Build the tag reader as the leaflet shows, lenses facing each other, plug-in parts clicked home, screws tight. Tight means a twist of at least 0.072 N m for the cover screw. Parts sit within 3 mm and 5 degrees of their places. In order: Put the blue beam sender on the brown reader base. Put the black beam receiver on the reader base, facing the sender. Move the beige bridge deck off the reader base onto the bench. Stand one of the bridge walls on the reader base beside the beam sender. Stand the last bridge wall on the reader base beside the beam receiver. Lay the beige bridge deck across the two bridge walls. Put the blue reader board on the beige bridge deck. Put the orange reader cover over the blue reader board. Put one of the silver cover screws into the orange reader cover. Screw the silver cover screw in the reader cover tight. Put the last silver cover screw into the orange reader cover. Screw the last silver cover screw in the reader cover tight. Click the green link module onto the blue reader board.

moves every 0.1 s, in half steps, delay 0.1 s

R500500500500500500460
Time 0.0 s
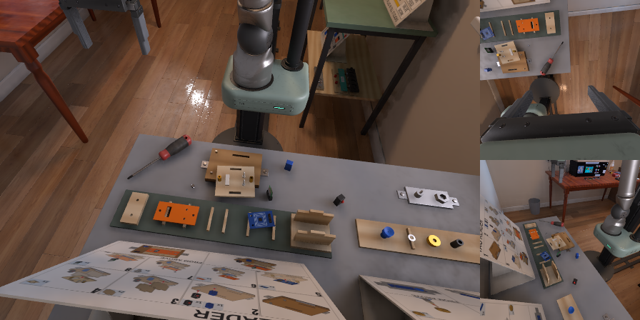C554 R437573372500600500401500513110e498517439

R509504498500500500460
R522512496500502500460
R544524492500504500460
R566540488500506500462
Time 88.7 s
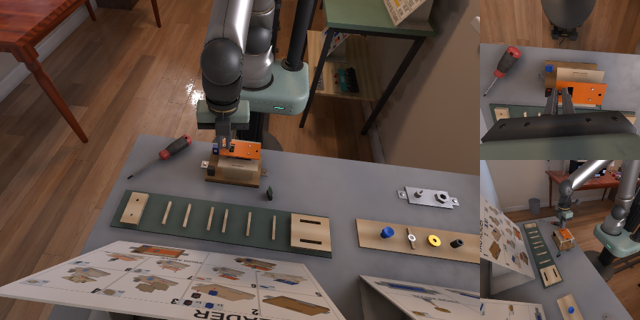C554 R490626355500600500600500502008e507519430

hold
hold
R500500500500450500510
R500500500500400500506
R500500500500384500500
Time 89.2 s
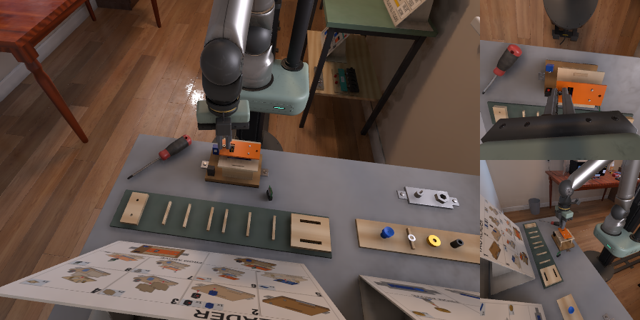C554 R490626355500600500599500517008e506519430

R500500500500384500500
R500500500500384500500
R500500500500384500500
R500500500500384500500
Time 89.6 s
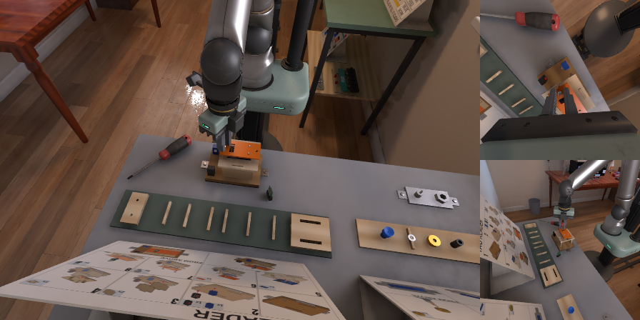C554 R491626355500600499549500587014e504519430

R500500500500384500500e484502502
R500500500500384500500
R500500500500384500500
R502500499500384500500
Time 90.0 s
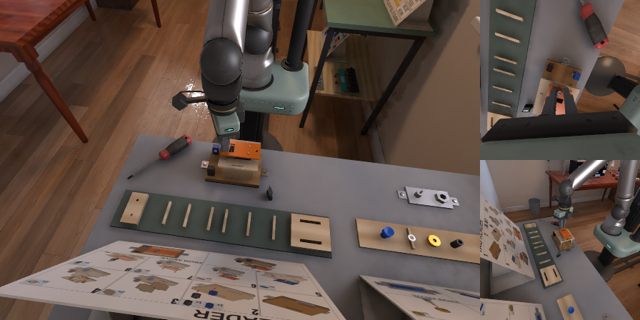C554 R490626355500600499452501588014e501519431

R500500500500384500500
R500500500501384502500
R500500500501384502500
R500500500500382500500
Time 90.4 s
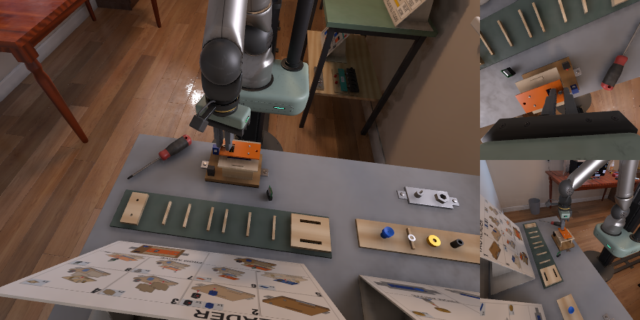C554 R491626355500600500404500529014e500519431

R498500501500384500500
R500500500500384500500
R500500500500384500500e480502503
R500500500500384500500
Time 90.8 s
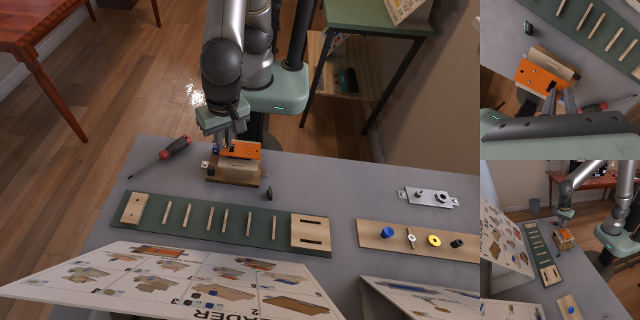C554 R491626355500600500418500442014e497520432

R498500501500384500500
R500500500500384500500
R500500500500384500500
R500500500500384500500
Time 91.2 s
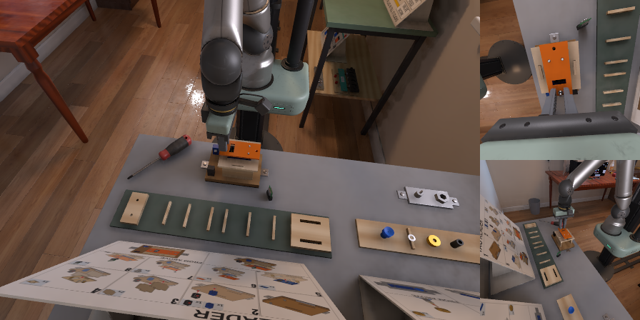C554 R490626355500600500505500400014e492520432

R500500500500384500500
R500500500499384498500
R500500500499392498500
R500502500500434500500
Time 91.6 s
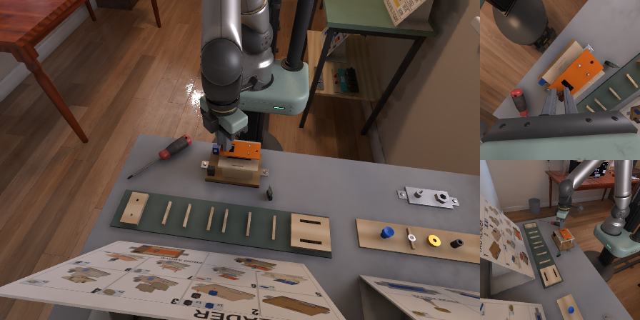C554 R491626355500600500574500433014e489521433

R500502500500486500486
R500500500500546500500
R500498500500594500500
R502498499500614500500
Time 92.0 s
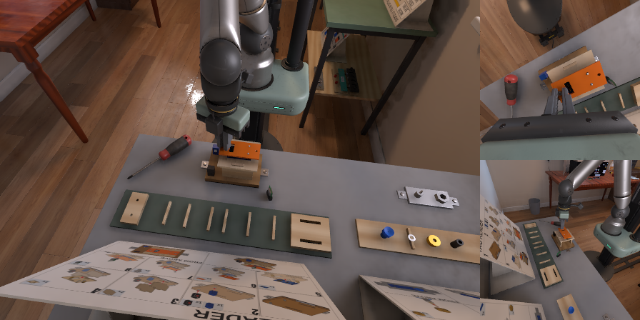C554 R490626355500600500583500444008e488521433

R500500500500618500500
R500500500500618500500
R500500500500616500500
R500500500500616500500
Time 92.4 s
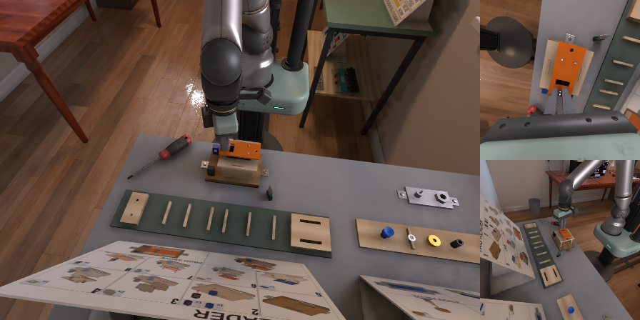C554 R490626355500600500508500400008e493520432

R500500500500616500500
R500498500502616499500
R500498500502616499500
R500500500500616500500
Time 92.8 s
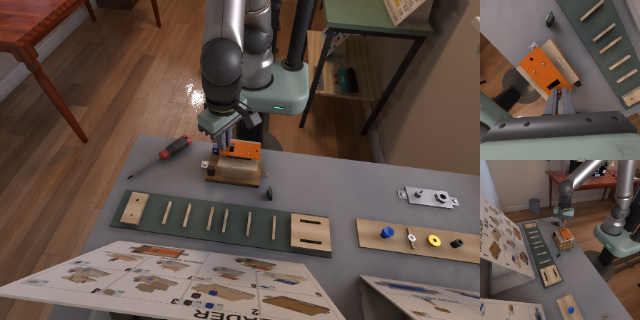C554 R490626355500600500420500440008e498520431

R500500500500616500500e504500499
R500500500500616500500
R500500500500616500500
R501500502500616500500
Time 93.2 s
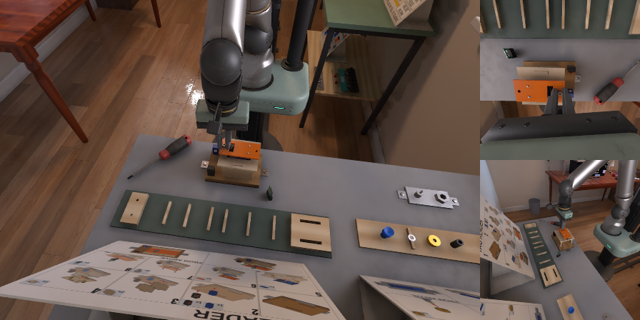C554 R490626355500600500401500514008e499519431

R500500500500616500500
R500500500499616498500
R500498500499616498500
R500498500500616500500
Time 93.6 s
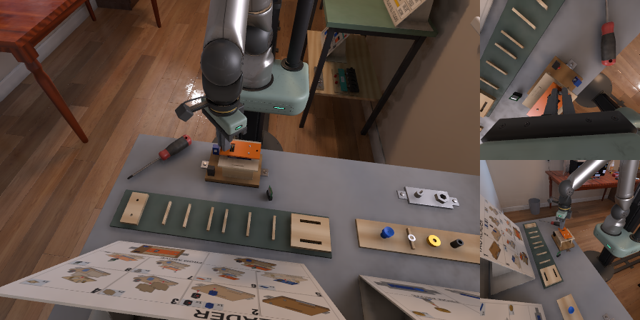C554 R490626355500600500449500586008e502519431

R502500499500616500500
R500500500500616500500
R500500500499616498500
R502500499499616498500
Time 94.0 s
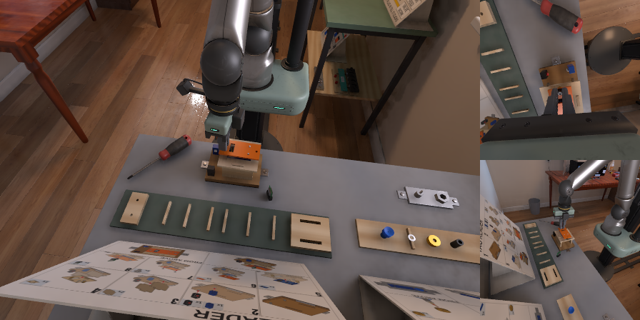C554 R490626355499600500535500594008e504519430

R500500500500616500500
R500500500500616500500
R500500500500610500500
R501500502500568500500
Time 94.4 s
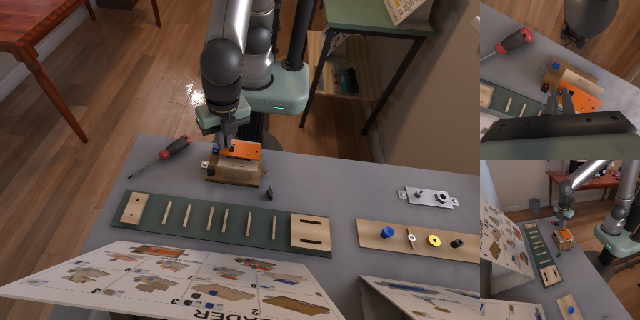C554 R490626355500600500598500521008e507519430

hold
R500498500
hold
hold
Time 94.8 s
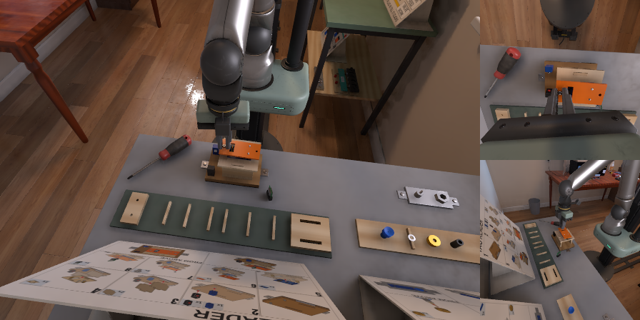C554 R491626355500600500600500502008e507519430

R500500500
R500500500500492500510
R500500500500452500506
R500500500500406500500
R500500500500386500500e482500503
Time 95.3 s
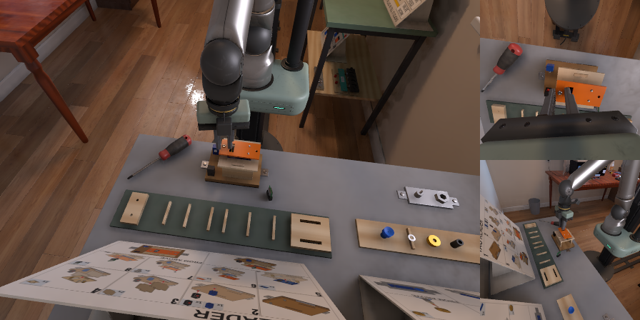C554 R491626355500600500596500528014e506519430

R500500500500384500500
R498500501500384500500
R502500499500384500500
R500500500502384499500
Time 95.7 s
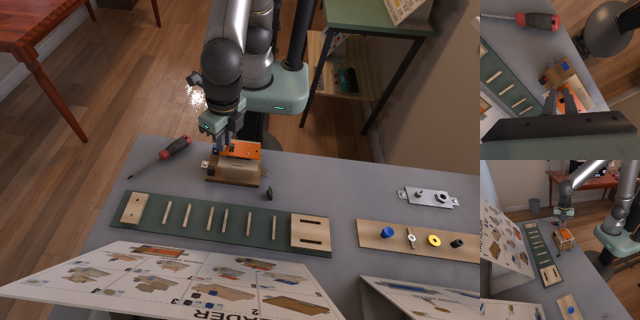C554 R491626355500600500548500588014e504519431

R500500500502384499500
R500500500500384500500
R500500500500384500500
R500500500500384500500
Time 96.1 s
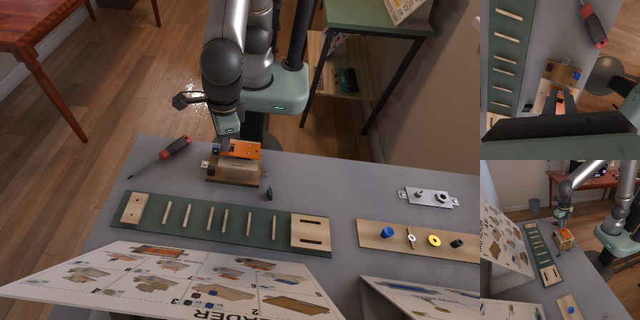C554 R491626355500600500452500588014e501519431

R500500500500384500500
R500500500500384500500
R500500500500384500500
R500500500500384500500
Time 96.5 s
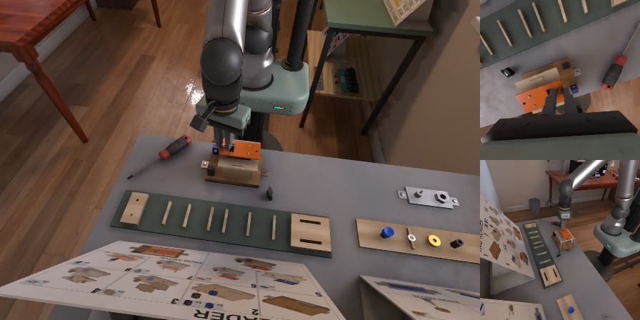C554 R491626355500600500404500528014e500519431

R500502500500384500500
R500502500500384500500
R500500500500384500500e480502503
R500498500500384500500
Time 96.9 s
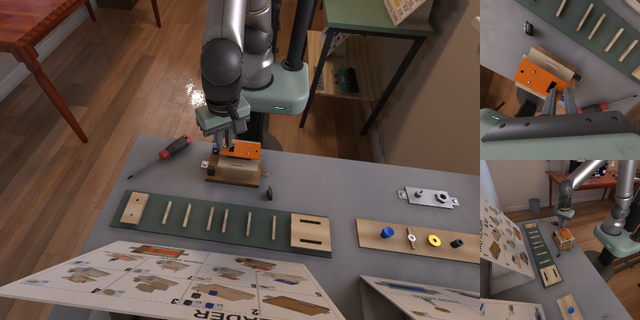C554 R491626355500600500425500434014e496520432

R498500501500384500500
R500500500500384500500
R500500500500384500500
R502500499500384500500
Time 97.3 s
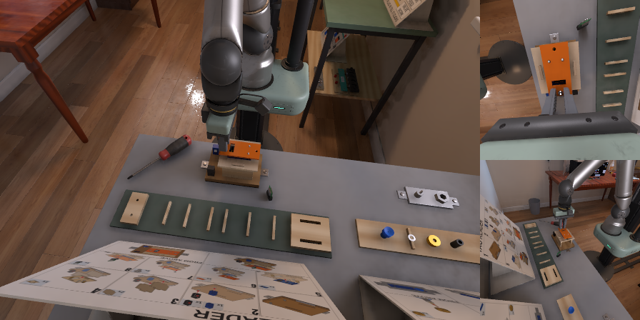C554 R490626355500600500494500400014e493520432

R500500500500384500500
R500500500499384498500
R500500500499392498500
R500500500500434500500
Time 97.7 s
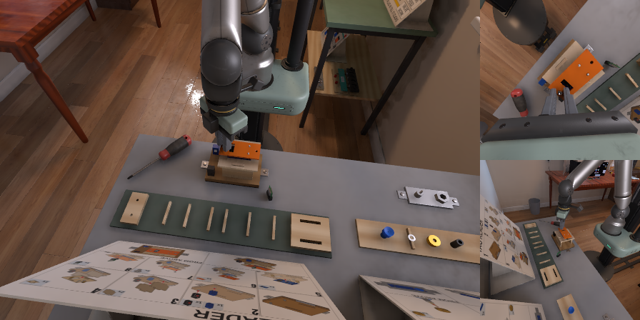C554 R491626355500600500574500433014e489521432

R500500500498486501486
R500500500500546500500
R500500500500594500500
R500500500500614500500
